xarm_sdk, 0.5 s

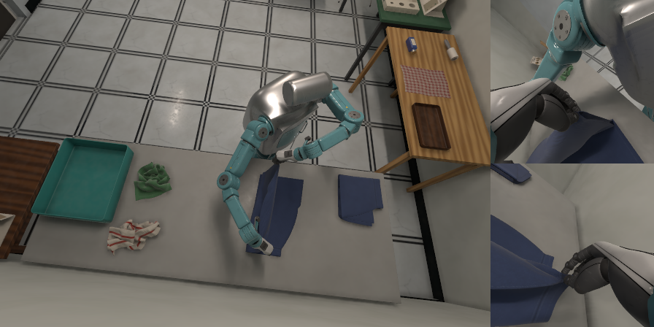R 535 -549 959, -3 -3 -100, 95 30 -4, 0, tips 16 43 122, 28 54 124, 4 57 124. L 256 -226 1092, -3 -3 -100, 64 76 -4, 0, tips 13 -44 121, 21 -53 124, 5 -56 125. Base. Camera 481 -713 2195, -27 28 -92, 61 79 6
right.set_servo_cartesian([535.4, -548.7, 958.7, -177.8, 1.3, 107.4])
right.set_gripper_position(0)
right.move_thumb(16.4, 43.2, 122.3)
right.move_index(27.8, 53.6, 124.3)
right.move_middle(3.9, 57.2, 124.0)
left.set_servo_cartesian([256.3, -226.5, 1092.2, -177.5, -0.4, 139.9])
left.set_gripper_position(0)
left.move_thumb(12.6, -44.5, 120.8)
left.move_index(21.4, -53.1, 124.3)
left.move_middle(5.3, -55.7, 125.4)
base.move(0.0, 0.0, 0.0)

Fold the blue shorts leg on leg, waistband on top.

right.set_servo_cartesian([526.7, -558.3, 965.0, -179.8, 0.3, 107.0])
right.move_thumb(18.7, 68.4, 109.6)
right.move_index(20.1, 37.9, 116.7)
right.move_middle(4.4, 49.0, 120.3)
left.set_servo_cartesian([235.7, -249.5, 1105.1, -179.8, -0.3, 140.5])
left.move_thumb(18.6, -66.4, 109.7)
left.move_index(19.7, -35.8, 116.1)
left.move_middle(5.0, -45.0, 119.8)
base.move(0.2, 0.1, 0.0)
